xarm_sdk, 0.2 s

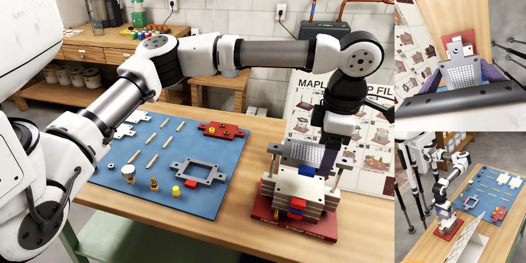R 631 -403 195, 0 0 -100, -100 0 0, 90. Base. Camera 130 -317 567, 76 32 -57, 37 -93 -3
arm.set_servo_cartesian([631.4, -402.7, 194.8, -179.8, 0.3, -89.7])
arm.set_gripper_position(693)
base.move(0.0, 0.0, 0.0)

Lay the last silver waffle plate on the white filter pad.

arm.set_servo_cartesian([631.4, -402.8, 191.3, -179.9, 0.5, -89.8])
arm.set_gripper_position(602)
base.move(-0.1, 0.0, 0.0)
